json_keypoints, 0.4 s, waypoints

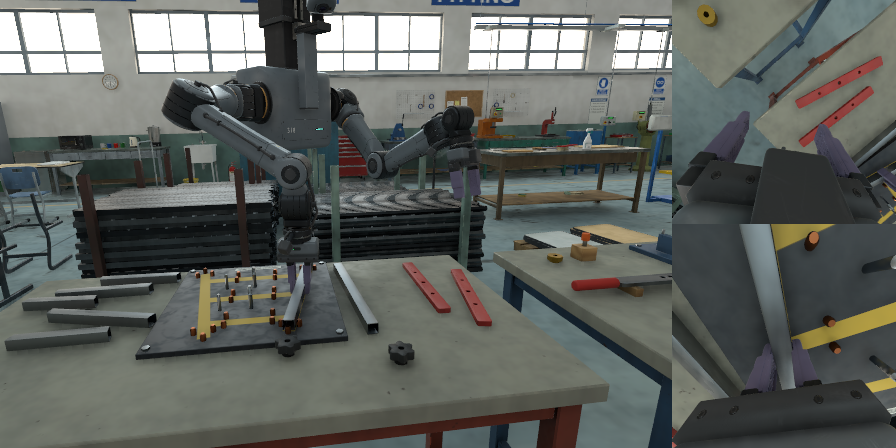R 451 -382 17, 0 0 -100, -76 -65 0, 25. L 658 76 208, 24 -7 -97, -1 -100 7, 94. Base. Camera 1127 -973 409, -66 71 -25, 73 68 -2
{"right": {"points": [450.8, -381.9, 136.8, 467.7, -367.1, 16.9, 433.7, -395.9, 16.8]}, "left": {"points": [629.5, 84.8, 324.2, 657.3, 19.6, 211.9, 658.2, 133.3, 203.9]}, "base": [0.0, 0.0, 0.000]}

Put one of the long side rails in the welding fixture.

{"right": {"points": [451.6, -381.9, 135.1, 474.4, -362.2, 15.2, 428.9, -400.8, 15.1]}, "left": {"points": [629.7, 84.7, 324.6, 657.4, 19.4, 212.3, 658.4, 133.1, 204.2]}, "base": [0.1, 0.0, 0.000]}
